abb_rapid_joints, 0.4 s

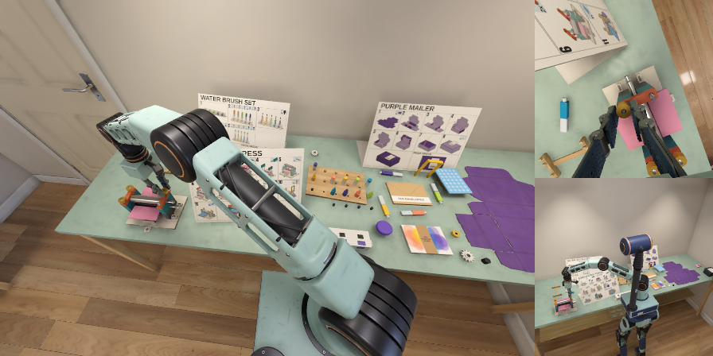R joints -57 63 6 52 -6 64 162, 365 577 135, 0 0 -100, -99 17 0, 23. Torso joints 428. Base. Head 6 53. Camera -6 143 756, 60 6 -80, 11 -99 0
MoveAbsJ [-57.0,63.2,6.3,52.5,-6.0,64.5,162.3], vmax, fine, tool0;
g_MoveTo 23.2;
Set_torso [428.0];
Set_base [0.0,0.0,0.0];
Set_head [6.1,53.1];

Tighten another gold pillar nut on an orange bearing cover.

MoveAbsJ [-54.7,63.5,11.6,52.3,-11.4,64.8,133.2], vmax, fine, tool0;
g_MoveTo 38.4;
Set_base [0.0,0.1,0.0];
